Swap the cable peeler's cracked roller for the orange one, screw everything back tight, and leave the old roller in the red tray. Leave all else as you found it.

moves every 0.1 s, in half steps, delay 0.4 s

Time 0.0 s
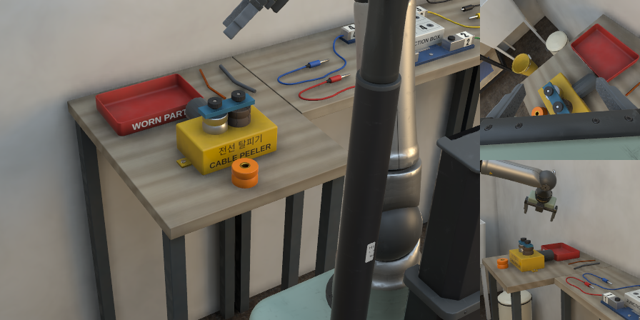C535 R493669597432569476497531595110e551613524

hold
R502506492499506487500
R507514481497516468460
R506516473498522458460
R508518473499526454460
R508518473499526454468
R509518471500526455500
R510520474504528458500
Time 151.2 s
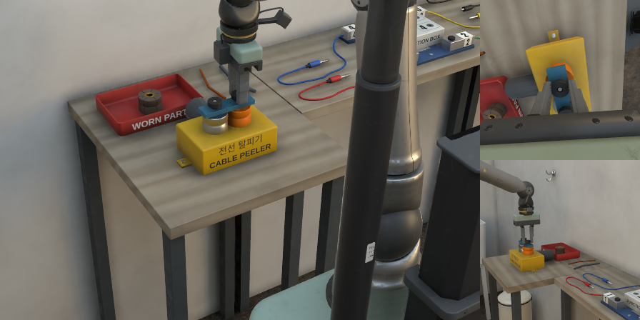C535 R499699584500600500532500405025e550611515

R500500500500604500500
R500500500500604500500
R500500500500602500500
R500500500500604500500
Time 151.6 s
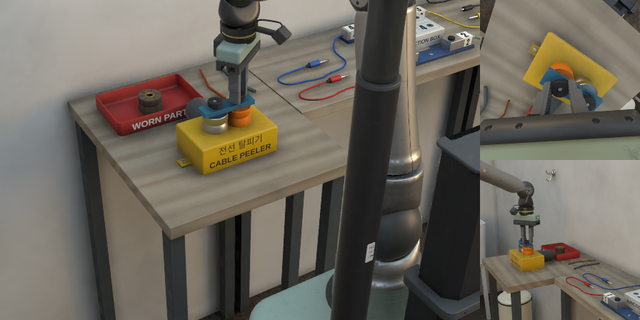C535 R499699584500600500455500411025e549611514

R500500500500604500500
R500500500500604500500
R500500500500604500500
R500500500500602500500
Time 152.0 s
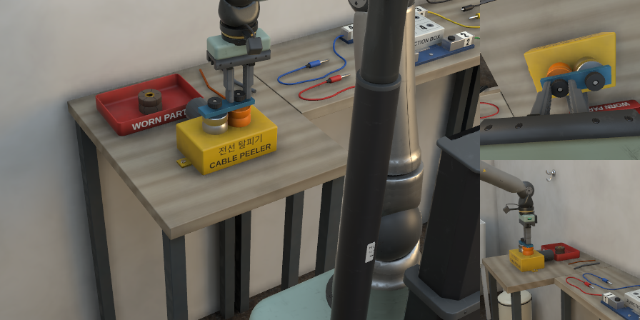C535 R499699584500600500405500469025e549611514

R500500500500602500500
R500500500500604500500
R500500500500604500500
R500500500500604500500
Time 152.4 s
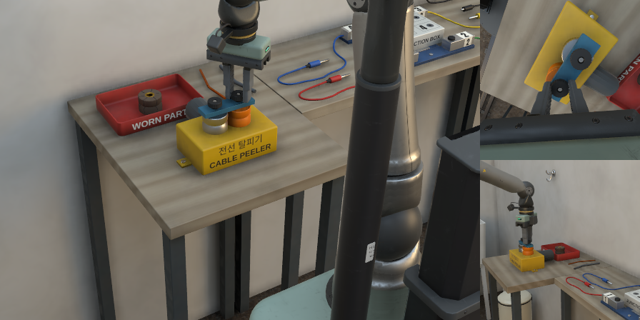C535 R499699584500600500411500547025e548611514

R500500500500604500500
R500500500500596500500
R500500500500562500500
hold
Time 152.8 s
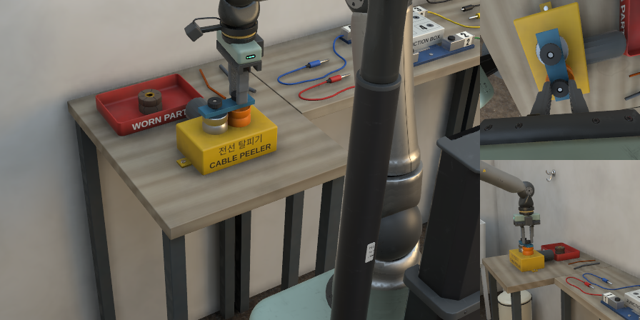C535 R499699584500600500470500595025e548611514

R500500500500508500500
hold
R500500500500506500517
hold
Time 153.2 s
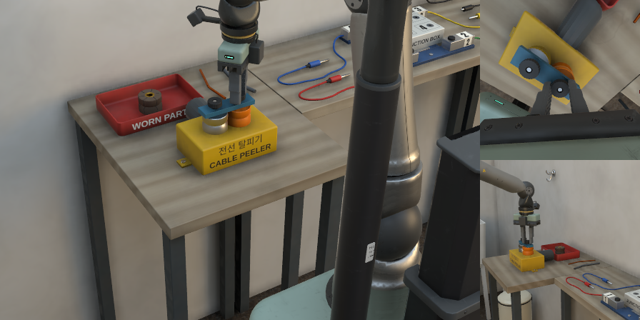C535 R499699584500600500533500594025e548611514

hold
hold
R500496500
R500478500
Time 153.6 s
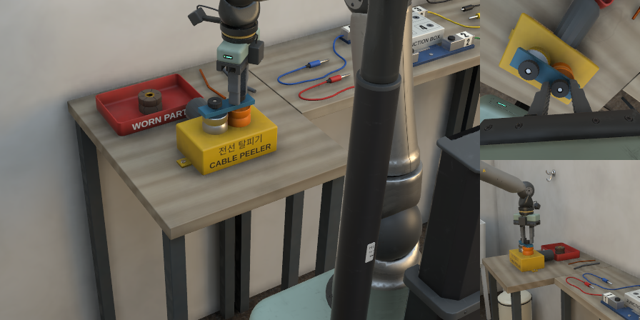C535 R499699584500600500534500594042e548611514

R502456499500498500538
R510430484500494500500
R519410472500490500500
R525408463500488500500
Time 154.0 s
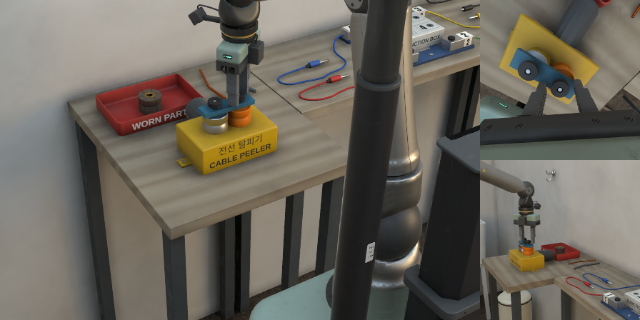C535 R499698584500600500536500593042e548610513

R527418463500490500500
R521436470500492500500
R515456479500494500500
R507480489
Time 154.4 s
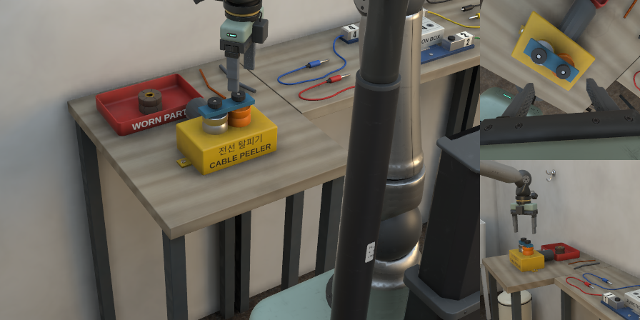C535 R501684581500600500532500595080e552609507

hold
R500500500499500498500
R500500500
hold
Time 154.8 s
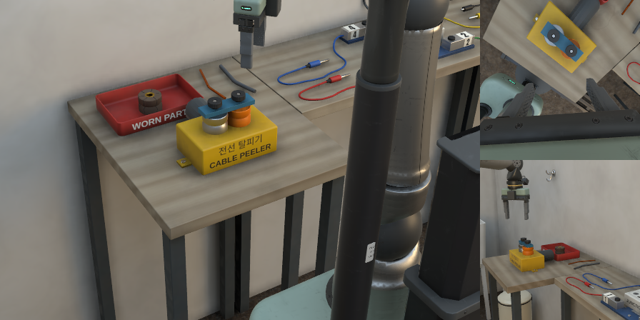C535 R506670574499600500525500597080e557609499

hold
hold
hold
hold
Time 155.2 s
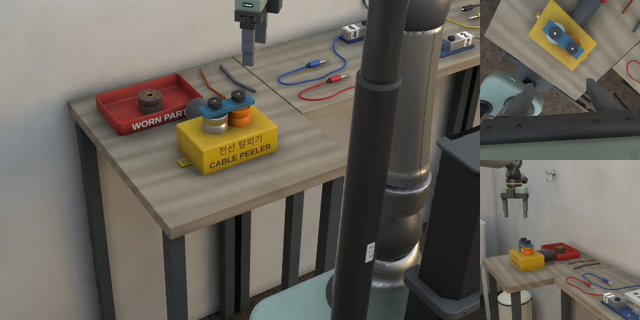C535 R506669574500600500525500597080e557609498

hold
hold
hold
hold
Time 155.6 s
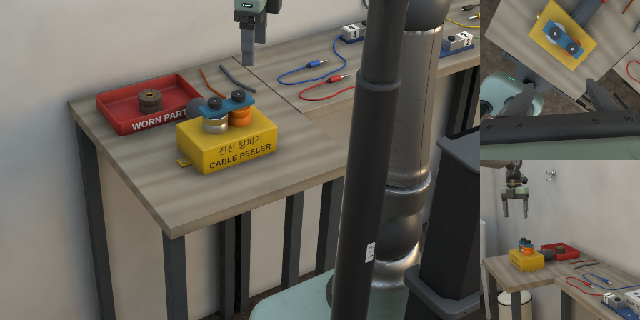C535 R506669574500600500525500597080e557609499

hold
hold
hold
hold
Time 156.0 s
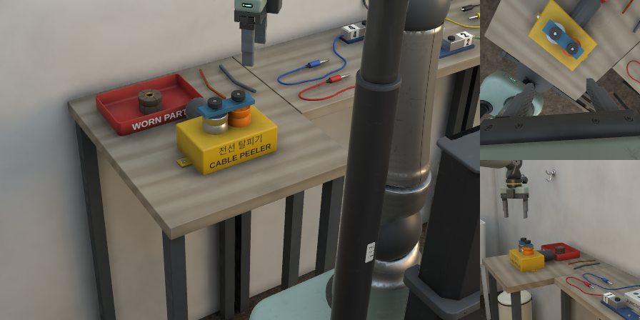C535 R506669574500600500525500597080e557609499

done
